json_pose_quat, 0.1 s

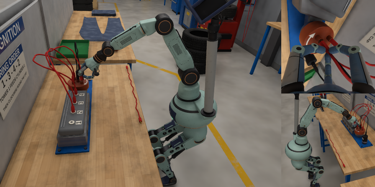R 647 -60 179, 68 -9 -73, 72 -10 68, 11, tips 0 -16 131, 10 6 133, -11 6 133. Base. Camera 514 1176 834, -17 -82 -54, -98 16 6
{"arm": {"position": [0.647, -0.060, 0.179], "rotation": [0.275, 0.700, 0.612, 0.244], "gripper": 0.011, "thumb": [0.000, -0.016, 0.131], "index": [0.010, 0.006, 0.133], "middle": [-0.011, 0.006, 0.133]}, "base": [0.000, 0.000, 0.000]}

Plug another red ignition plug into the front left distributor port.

{"arm": {"position": [0.648, -0.061, 0.178], "rotation": [0.275, 0.700, 0.612, 0.245], "gripper": 0.000, "thumb": [0.000, -0.010, 0.128], "index": [-0.002, -0.001, 0.124], "middle": [0.000, 0.000, 0.125]}}
